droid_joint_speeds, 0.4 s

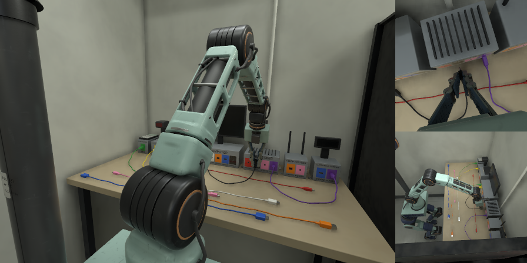R joints 11 34 4 85 1 43 -8, 662 -84 63, 31 0 -95, -1 -100 0, 11. Torso joints 263. Base. Camera -218 -155 363, 91 37 -19, 38 -92 2

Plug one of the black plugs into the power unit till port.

[-0.02, 0.13, -0.01, -0.22, -0.01, 0.09, 0.02, 1.00, 0.000, 0.000, 0.000, 0.000]
